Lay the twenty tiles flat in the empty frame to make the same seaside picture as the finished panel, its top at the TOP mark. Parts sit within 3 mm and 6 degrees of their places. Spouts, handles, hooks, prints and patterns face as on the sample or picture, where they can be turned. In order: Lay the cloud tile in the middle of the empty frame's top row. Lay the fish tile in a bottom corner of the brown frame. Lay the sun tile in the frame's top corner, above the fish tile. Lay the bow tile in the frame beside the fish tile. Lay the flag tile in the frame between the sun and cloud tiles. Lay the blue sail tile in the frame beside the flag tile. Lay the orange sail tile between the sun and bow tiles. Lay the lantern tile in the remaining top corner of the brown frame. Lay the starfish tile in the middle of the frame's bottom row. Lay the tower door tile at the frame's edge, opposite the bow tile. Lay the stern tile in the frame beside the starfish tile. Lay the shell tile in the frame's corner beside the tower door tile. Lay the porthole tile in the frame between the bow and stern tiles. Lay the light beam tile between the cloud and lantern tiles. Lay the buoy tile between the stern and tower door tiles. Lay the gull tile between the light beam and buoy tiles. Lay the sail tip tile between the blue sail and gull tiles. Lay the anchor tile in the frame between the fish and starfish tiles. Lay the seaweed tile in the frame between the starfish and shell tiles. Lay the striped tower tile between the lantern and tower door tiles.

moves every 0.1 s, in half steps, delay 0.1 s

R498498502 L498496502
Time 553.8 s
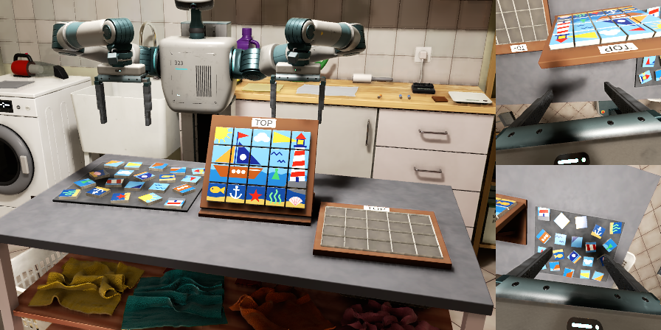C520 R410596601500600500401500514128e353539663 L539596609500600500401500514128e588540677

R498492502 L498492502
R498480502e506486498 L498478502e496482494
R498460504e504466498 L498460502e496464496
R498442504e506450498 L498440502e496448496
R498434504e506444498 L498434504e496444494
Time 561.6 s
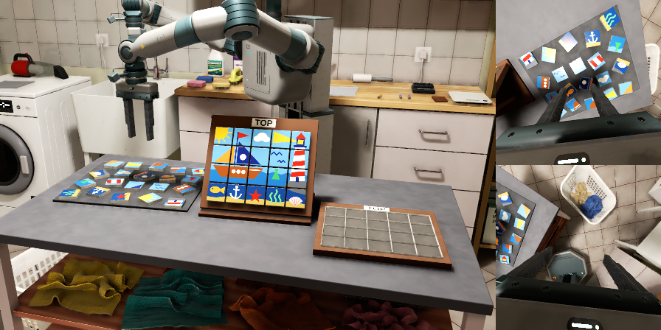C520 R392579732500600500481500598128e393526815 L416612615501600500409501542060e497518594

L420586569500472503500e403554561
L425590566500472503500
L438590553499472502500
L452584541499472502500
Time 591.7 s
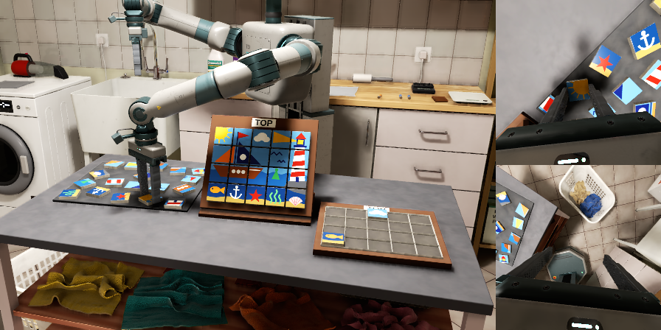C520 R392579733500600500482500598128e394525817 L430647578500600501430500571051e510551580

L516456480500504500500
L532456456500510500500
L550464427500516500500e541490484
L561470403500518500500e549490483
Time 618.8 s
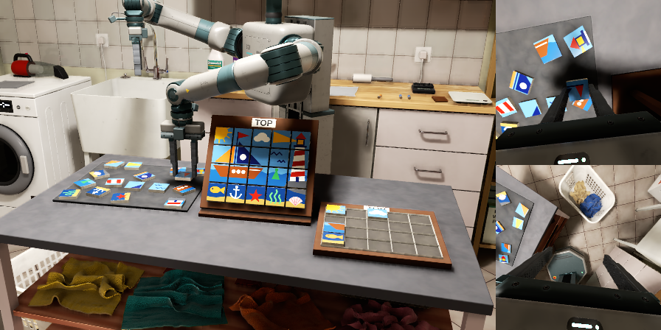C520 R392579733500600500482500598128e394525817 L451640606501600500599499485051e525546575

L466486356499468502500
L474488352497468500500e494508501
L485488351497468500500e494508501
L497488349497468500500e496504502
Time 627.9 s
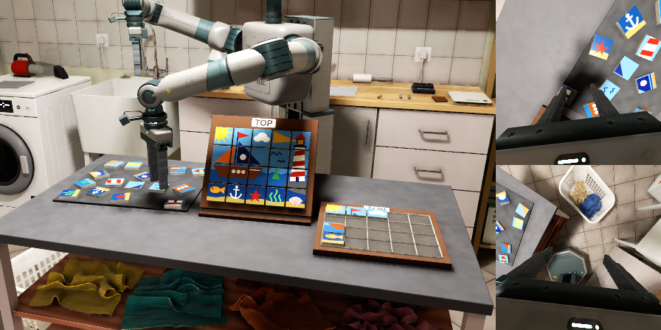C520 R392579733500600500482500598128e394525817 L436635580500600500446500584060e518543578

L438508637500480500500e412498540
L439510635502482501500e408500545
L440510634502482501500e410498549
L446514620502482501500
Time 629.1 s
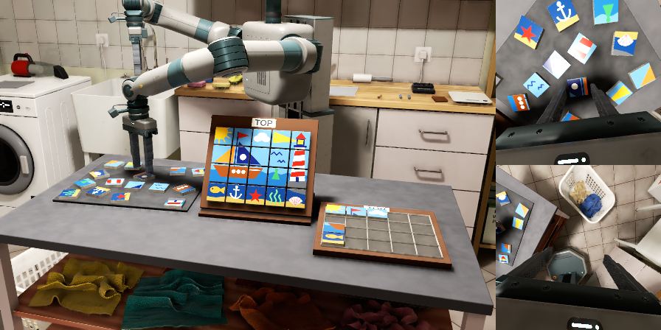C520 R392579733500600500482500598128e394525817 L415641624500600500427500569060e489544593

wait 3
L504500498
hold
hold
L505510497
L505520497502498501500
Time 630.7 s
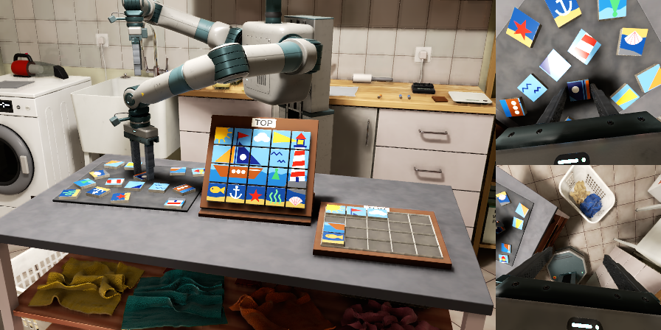C520 R392579733500600500482500598128e394525817 L416647623500600501427500568060e489548592

hold
hold
hold
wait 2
L503482500499500502504e493486505
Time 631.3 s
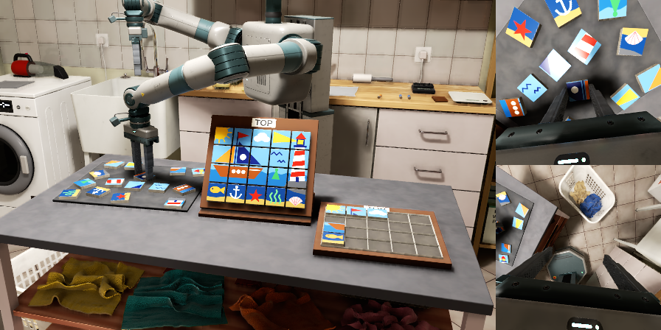C520 R392579733500600500482500598128e394525817 L416647623500600501427500568051e489548592

L505468497
L513456477499498502500
L524458450500496500500
L536464419501492498500
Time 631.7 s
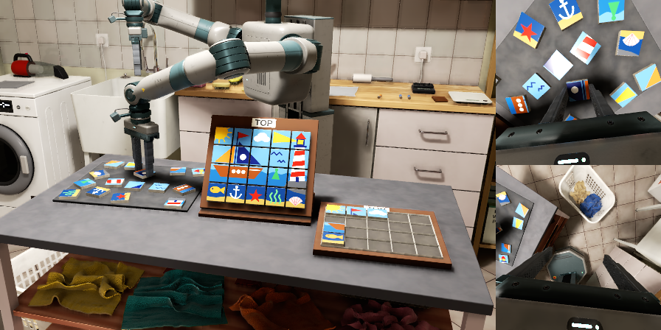C520 R392579733500600500482500598128e394525817 L417643621499600500426500568051e490545592

L546472396501492498500
L555478378500490500500e572496457
L560482369500490500500e576498458
L561484365500488500500e575498463
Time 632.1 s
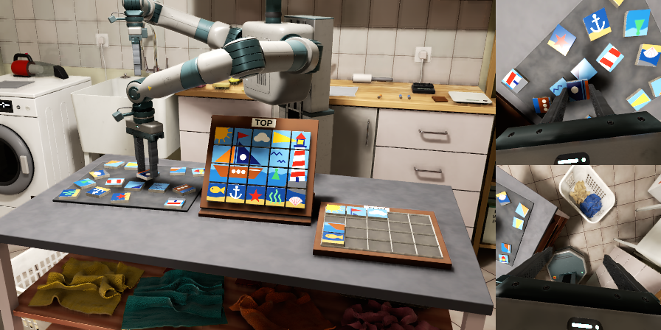C520 R392579733500600500482500598128e394525817 L424639605500600501423500564051e501544585

L562488363498488499500e572502467
L562490363498488499500e565504472
L561490365497490500500e561510474
L564490364499490502500e559508477
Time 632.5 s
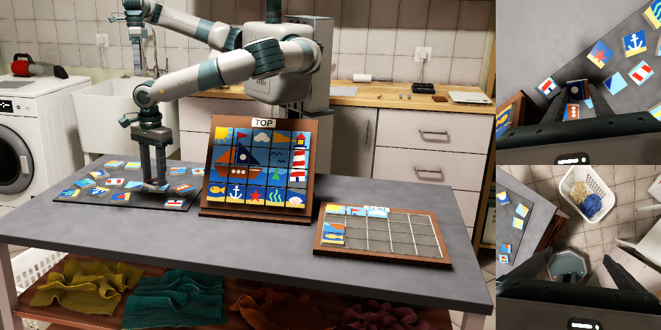C520 R392579733500600500482500598128e394525817 L433637582500600501419500559051e513543579

L565492366499490502500
L573492369500490500500
L579492374498490499500
L592494384498488499500e561510484
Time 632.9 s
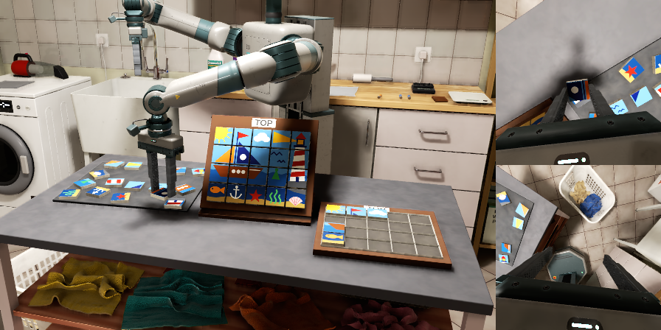C520 R392579733500600500482500598128e394525817 L444636560500600501416499554051e524545576

L605494397498488499500e571506485
L619494413498488499500e588502485
L630494429500490500500e600502487
L639496444500490500500
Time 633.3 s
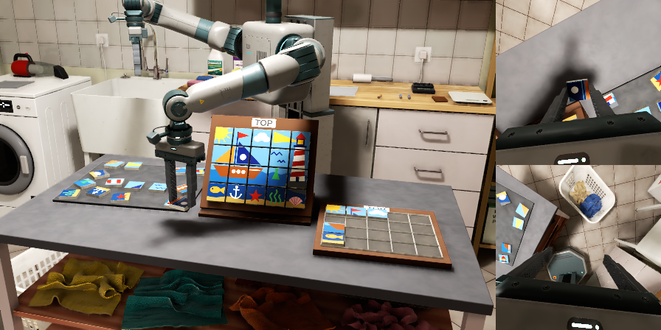C520 R392579733500600500482500598128e394525817 L461635543500600500413500549051e536546573

L643496455500490500500
L645496462500490500500
L647496466498490499500
L647496469500488500500
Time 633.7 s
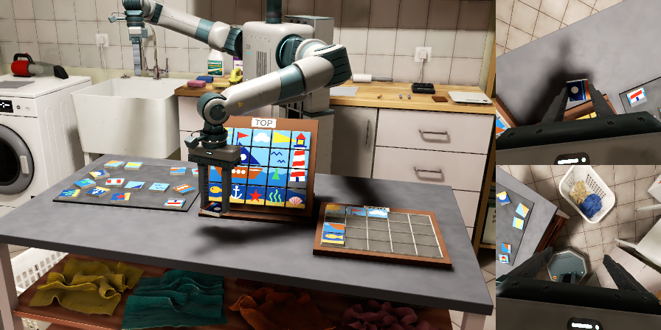C520 R392579733500600500482500598128e394525817 L484635535499600500410499544051e557547571

L647498469498488499500
L646498467500488500500
L646498467501490498500
L646498470501490498500
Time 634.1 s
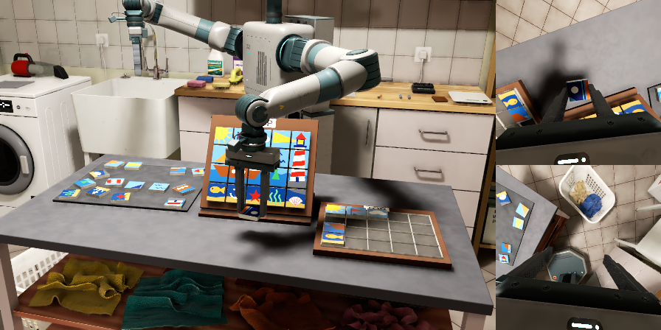C520 R393579733500600500482500598128e394525817 L508635530499600500407499538051e577550574

L648498474498490499500
L649500483498490499500
L650500491498490499500
L650502504500488500500
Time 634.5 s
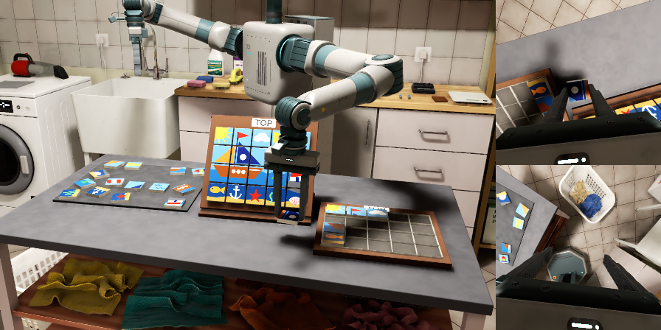C520 R392579732500600500482500598128e394525817 L532636525500600500405500533051e594554579

L648502515500488500500e601536559
L645504533501488498500e603544566
L636506547501490498500e601550575
L622508556501490498500
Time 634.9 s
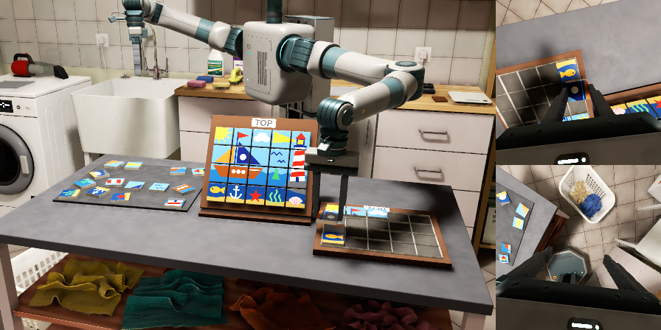C520 R393579732500600500482500598128e394525817 L556636528499600500404500526051e612560589

L602510558500490500500
L576512550500490500500
L551512538
L527506524
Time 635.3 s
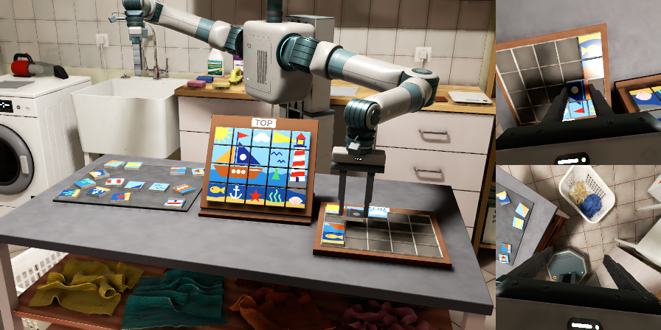C520 R393579733500600500482500598128e394525817 L573638536499600500402499521051e626567601

L513502513
hold
hold
hold
hold
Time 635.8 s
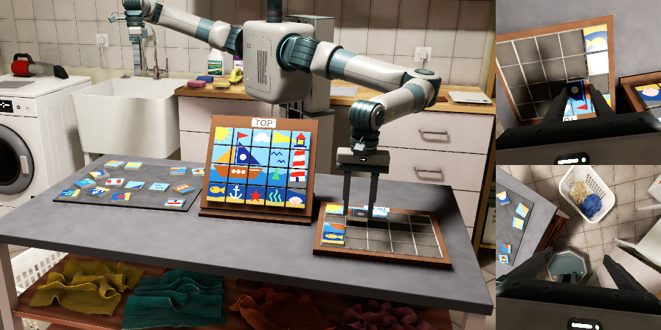C520 R392579732500600500482500598128e394525817 L575639538500600500402500520051e629568604

hold
L499496502
L498496503
hold
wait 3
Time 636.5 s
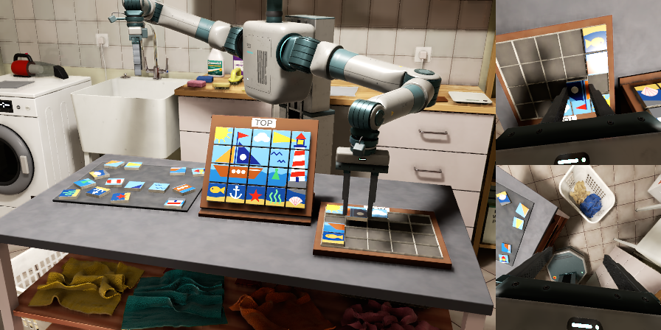C520 R392579732500600500482500598128e394525817 L575639538500600500402500520051e629568604

L500504503500498500500
L500512503
L502518501
L502520501
L500516503
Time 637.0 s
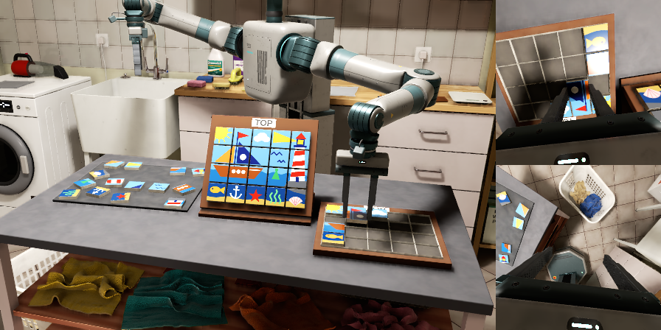C520 R392579732500600500482500598128e394525817 L575642538500600500402500519051e629567603

L499512502
L500508503
L500504503500500500510
L500502503500500500509
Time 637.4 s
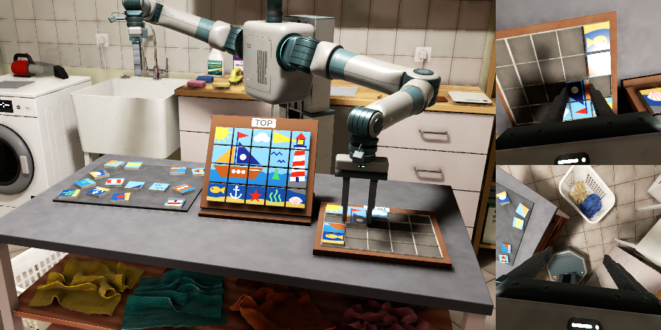C520 R392579732500600500482500598128e394525817 L575644538500600500402500519052e629567603

hold
hold
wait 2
L502484501
L498470499e498506499
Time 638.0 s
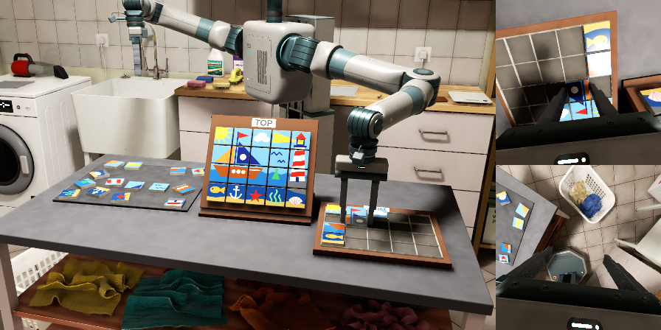C520 R392579732500600500482500598128e394525817 L575645538500600500402500519060e628567603

L480462487500504500500
L458462469500510500500
L428468453500518500500
L405476446500524500500
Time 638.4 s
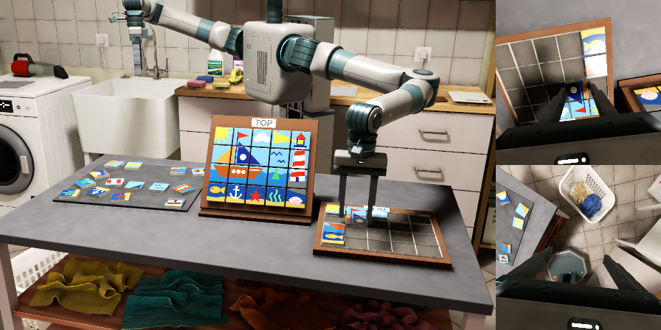C520 R393579733500600500482500598128e394525817 L572640536500600500402500521060e626567601

L386482448498526499500
L372482455498526499500
L362484468498526499500
L358486480499528502500
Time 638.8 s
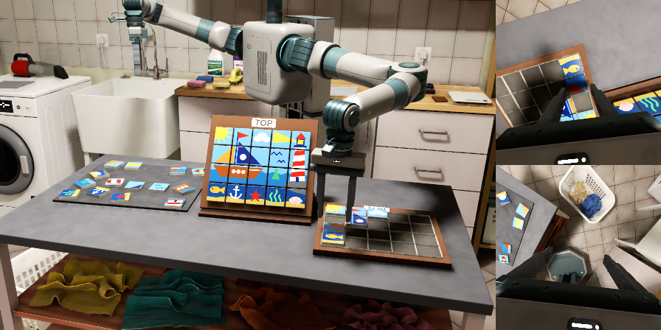C520 R392579732500600500482500598128e394525816 L555637527500600501406500534060e612560589

L357490491499528502500
L355490500499528502500
L354492507499526502500e384466457
L354492514499526502500e383466461
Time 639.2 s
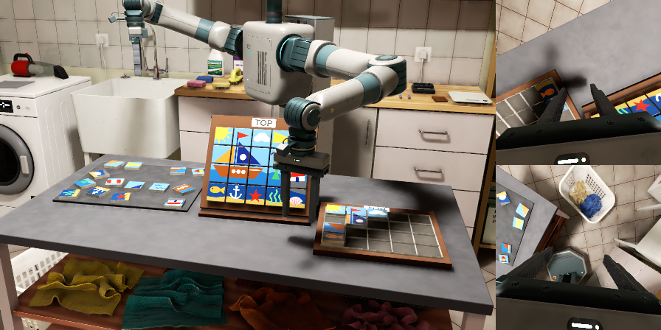C520 R392579732500600500482500598128e394525817 L532635524500600500412500548060e595554579

L356492521499526502500
L358492525499528502500
L358492531500528500500
L359494536500528500500
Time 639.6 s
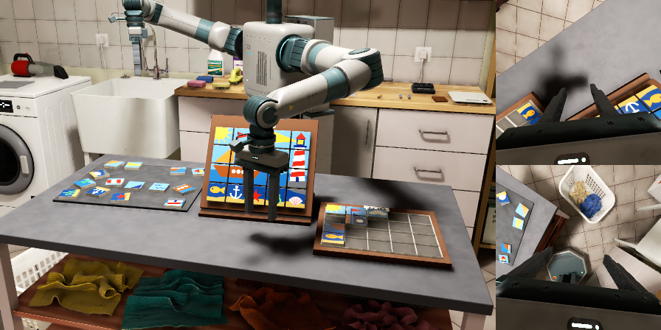C520 R392579732500600500482500598128e394525817 L508635526500600500421500561060e577549574

L361494543500526500500
L363496550499526502500e385486494
L366496557499526502500e384486498
L368496564499528502500
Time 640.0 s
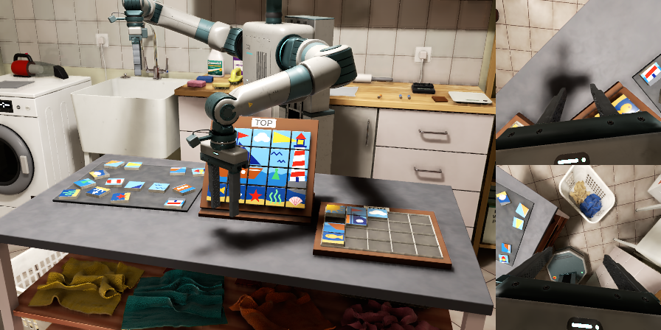C520 R392579732500600500482500598128e394525817 L485634532501600500431500572060e558547571

L371496569500528500500
L375498577502528501500
L380496584502526501500e396498515
L387498592499526502500e404492518
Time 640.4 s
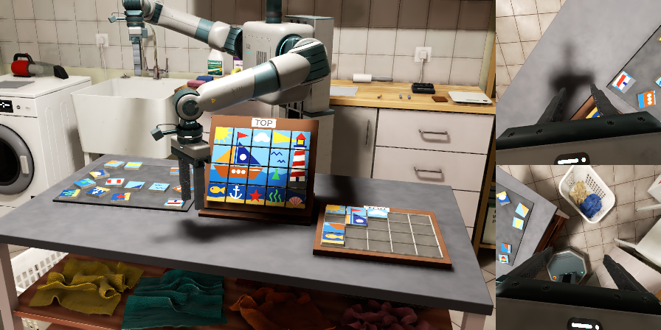C520 R392579733500600500482500598128e394525817 L463634543501600500443500582060e540545572

L393496599499526502500e407492521
L398496606499528502500e410494523
L405498611502528501500e413496526
L409500615502528501500
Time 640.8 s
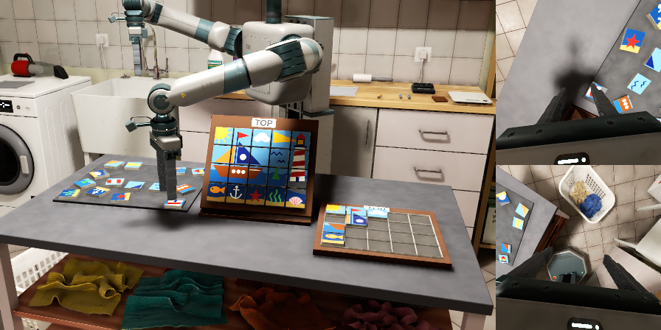C520 R392579733500600500482500598128e394525817 L445634558500600500456500590060e526544575

L414500618500526500500
L419500622500526500500
L424500626500526500500e415502537
L426502625502528501500e414498541
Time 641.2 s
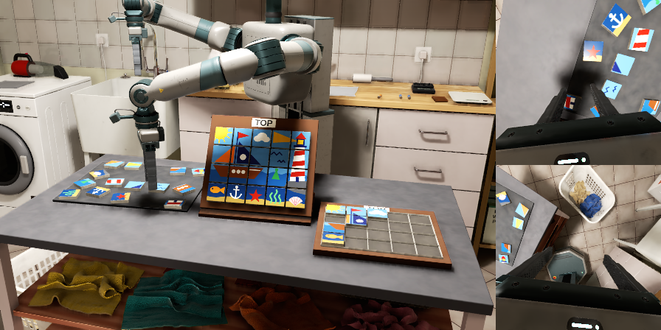C520 R392579733500600500482500598128e394525817 L430634577500600500471500596060e512543580

L428502627502528501500
L428502627502528501500
L428502627500526500500
L426504625500526500500e408508562
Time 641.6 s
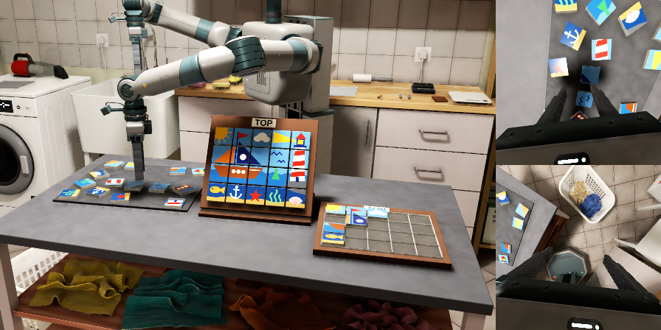C520 R392579733500600500482500598128e394525817 L418635597500600500486500599060e499543587

L425504624500526500500e404510570
L425504624500528503500e406508574
L423506623500528503500
L423506623500528503500
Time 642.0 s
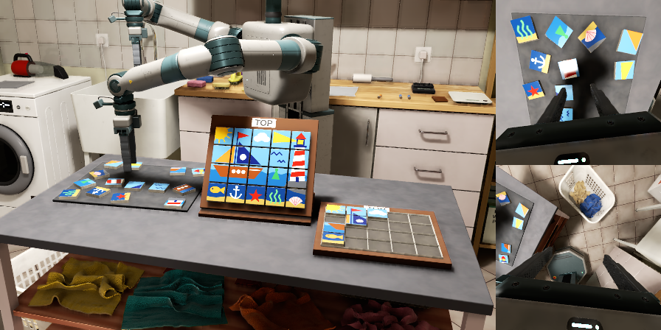C520 R392579733500600500482500598128e394525817 L405636618501600500501500600060e484544597

L422508622502526501500
L423510620500526500500e413530600
L432512609500526500500e424530596
L443514595499526502500e435524589
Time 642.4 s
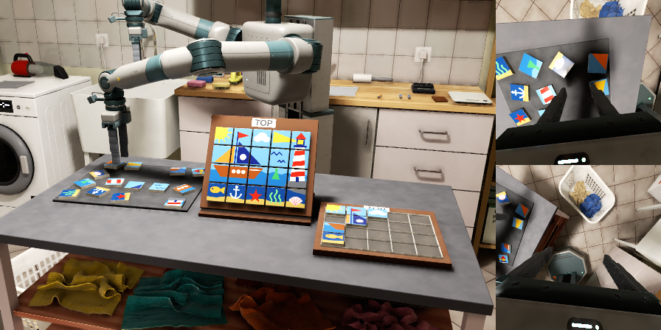C520 R392579733500600500482500598128e394525817 L392637637501600500516500599060e470547611

L457516571500524503500
L472516549500518503500
L485512526
hold
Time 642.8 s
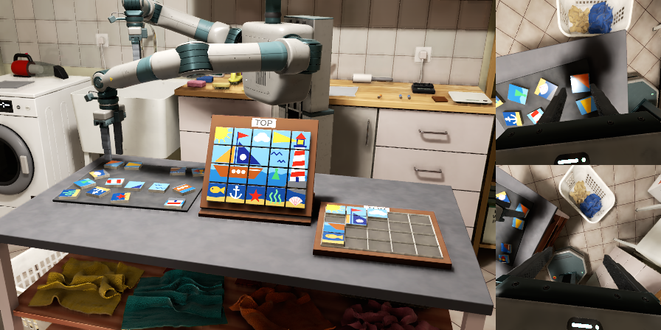C520 R392579733500600500482500598128e394525817 L384640651500600500530500595060e461551623

L500500503500502500500
hold
hold
L503498500
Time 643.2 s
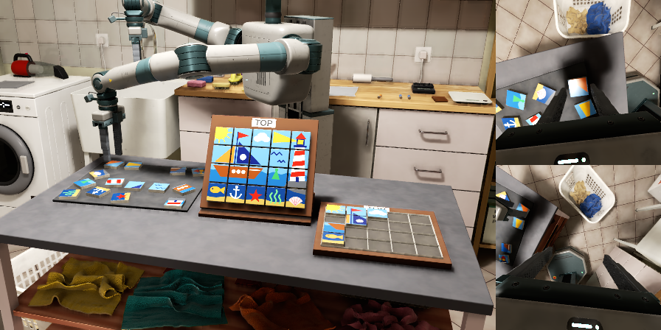C520 R392579733500600500482500598128e394525817 L383641653500600500532500595060e460552625

L503504500
L504514498
L504522498
L504526498
L503524500
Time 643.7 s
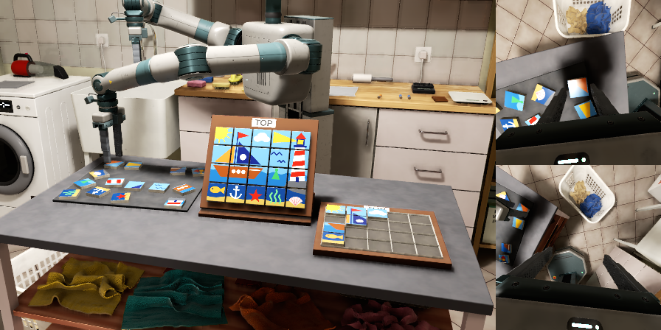C520 R392579733500600500482500598128e394525817 L383643652500600500532500595060e460553625

L504518501
L504510501
hold
hold
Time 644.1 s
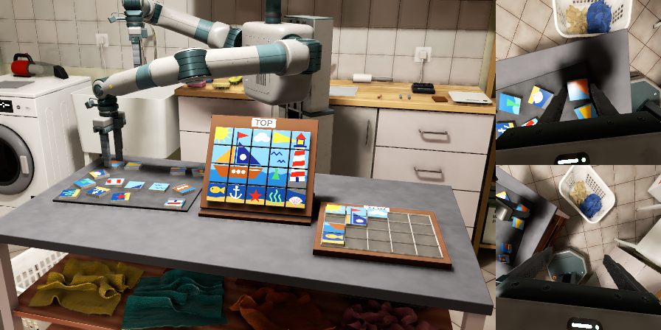C520 R392579733500600500482500598128e394525817 L383647653500600500532500595060e460555625

L503500500500502500484
hold
L503498500
L503498500
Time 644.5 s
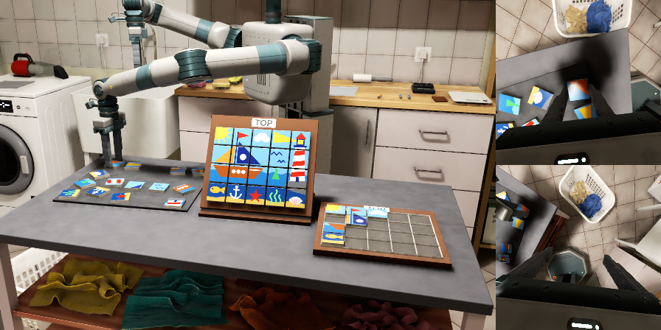C520 R392579733500600500482500598128e394525817 L383647652500600500532500595051e460555625

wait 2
L503498500502500501504
L503496500
L503482500
L505468497500498500500
L515458478500490500500e510472485
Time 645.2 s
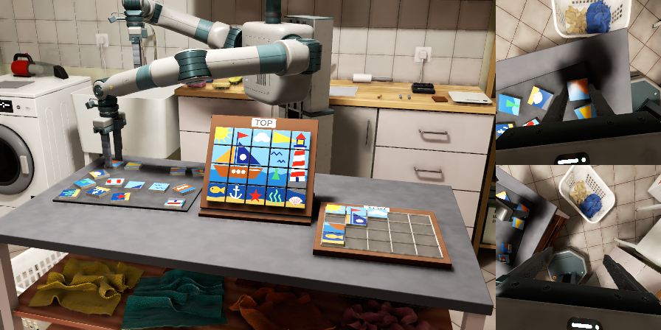C520 R392579733500600500482500598128e394525817 L383647653500600500533499595051e460555625

L530460455500478500500e524466463
L547468428500466500500
L560476407500456500500
L570480395500452500500
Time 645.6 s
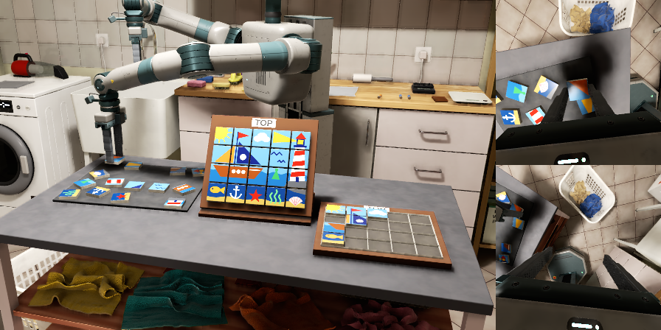C520 R392579733500600500482500598128e394525817 L386641647500600500523500597051e464550619

L576482387500448500500e573480415
L579484384500448500500e574482419
L580488382501448498500e578484424
L579490381501448498500e579488430
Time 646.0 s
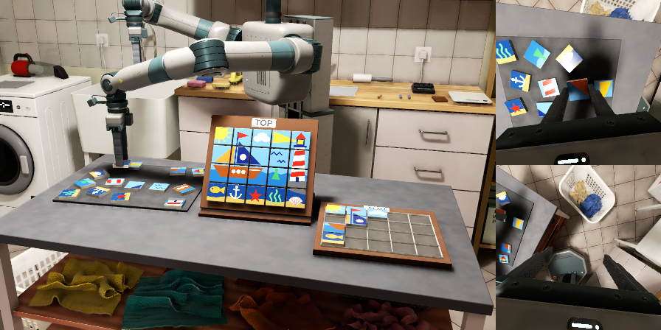C520 R392579733501600500482500598128e394525817 L397638629499600500495500600051e476546604

L577490380501448498500e579488435
L575492379500448500500e578494440
L574492377498448499500e578492447
L574492377498448499500
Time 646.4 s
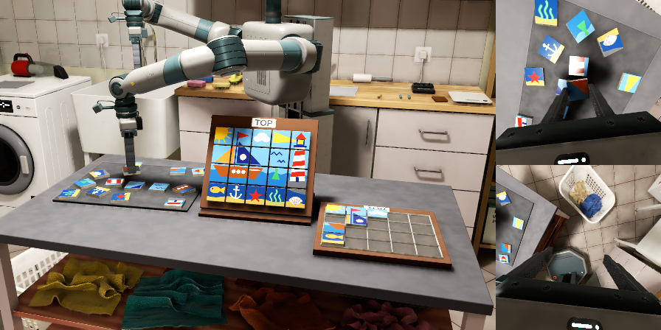C520 R392579733500600500482500598128e395525817 L410637610500600501466499594051e490543593

L574492377498448499500
L574494377500448500500
L574494377500448500500e570504463
L575494379500448500500e566500468
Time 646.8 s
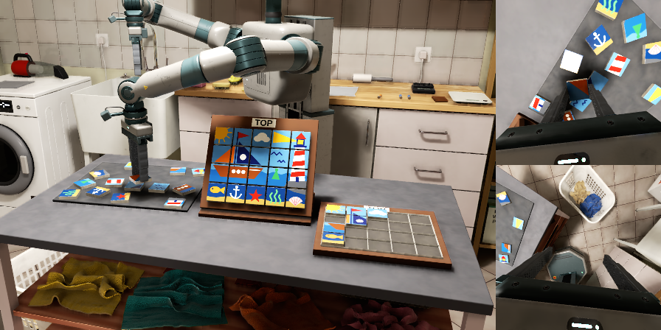C520 R392579733500600500482500598128e394525817 L421636590500600500440500580051e503543584

L577494383498448499500e565500472
L582494386498448499500e567502474
L587494390498448499500e568506475
L593494392500448500500e573506476
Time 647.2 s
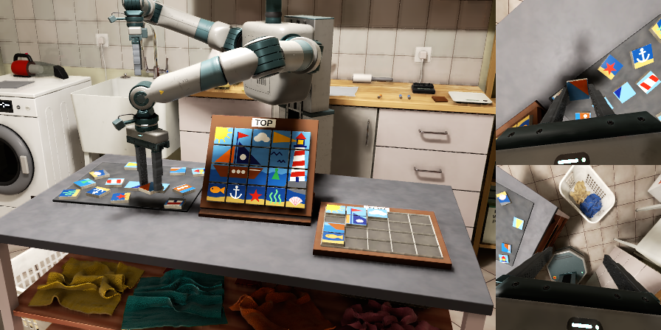C520 R392579733500600500482500598128e394525817 L434635570500600500419500559051e515542579

L599496397500448500500e576504478
L606496405500448500500e580506479
L611496412498448499500e580504482
L616496421498448499500e588500485
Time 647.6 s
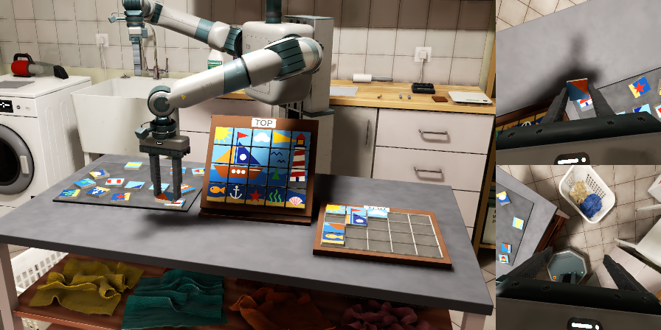C520 R392579733500600500482500598128e394525817 L447635555500600501407500536051e528543575

L621496427498448499500
L626496434498450499500
L628496441500448500500
L631496448500448500500
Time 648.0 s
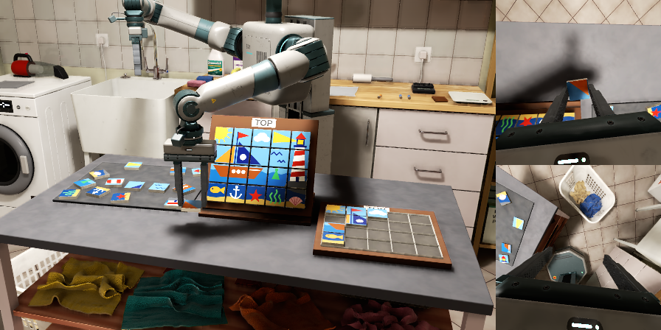C520 R392579733500600500482500598128e394525817 L468635540500600500400500504051e544543572

L634498453500448500500
L635498459500448500500
L637498463500448500500
L637498468498448499500
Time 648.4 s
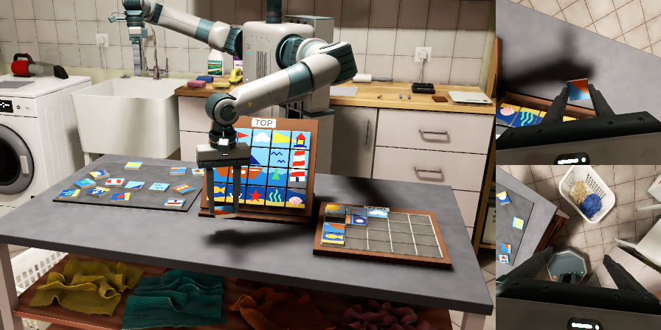C520 R392579733500600500482500598128e394525817 L490635531500600500403500475051e562545572

L639498472498448499500
L639498475498448499500
L640498481500448500500
L641500486500448500500
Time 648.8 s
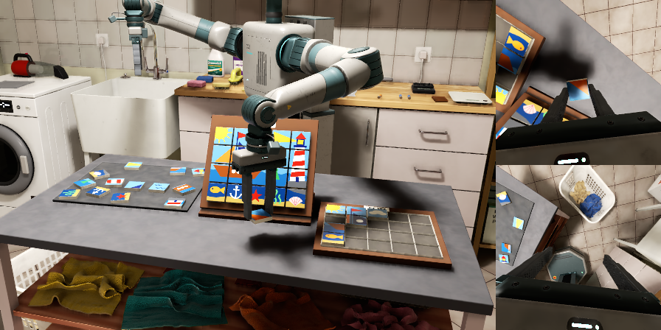C520 R392579732500600500482500598128e394525817 L512635526500600499415499447051e581549575

L640500491500450500500
L641502499501450498500
L641502509501448498500
L635504533501448498500
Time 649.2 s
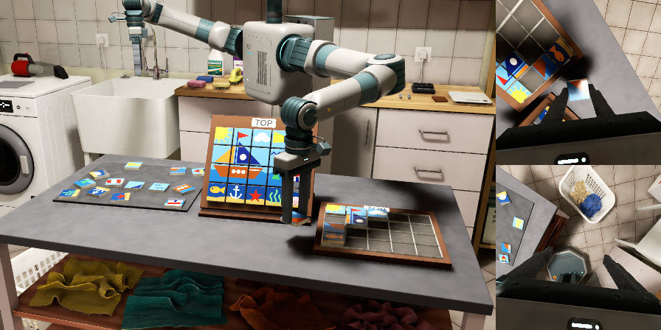C520 R393579732500600500482500598128e394525817 L535635524499600500434499425051e598554581

L623506554498448499500e604548565
L597508571498448499500e598552570
L569508580500450500500e580546563
L541510571500456500500
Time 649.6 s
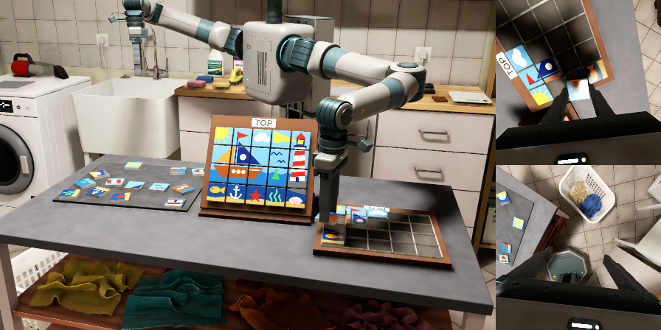C520 R393579732500600500482500598128e394525817 L556637530500600499459499409051e615562591

L522512556502466501500
L510508533501478498500
L504502518
hold
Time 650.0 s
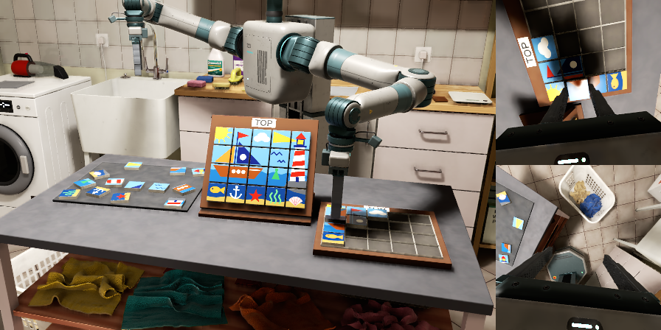C520 R392579733500600500482500598128e394525817 L561639540500600499479499402051e623566598

hold
hold
L500504503500502503500
L499510504
L499514504
